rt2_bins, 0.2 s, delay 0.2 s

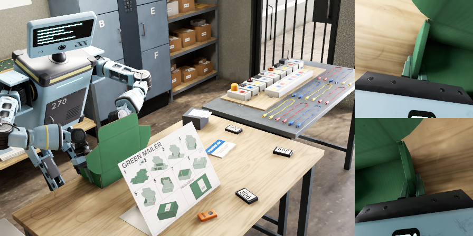R 527 -241 23, 39 -7 -92, -14 -99 1, 10. L 554 -5 24, 40 -6 -91, -12 -99 1, 10. Base. Camera 1739 -1175 1021, -55 71 -44, 81 59 -5

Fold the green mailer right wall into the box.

0 128 127 127 128 128 128 236 128 128 128 128 128 128 236 128 128 128
